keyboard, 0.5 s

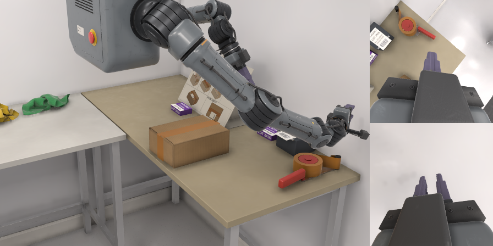R 580 696 1653, 52 0 85, -1 -100 0, 24. L 229 605 1679, 49 82 -29, -50 0 -86, 0. Base. Camera 972, 0 41 91, 100 -1 0

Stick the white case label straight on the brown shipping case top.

B -18 114 -2.6
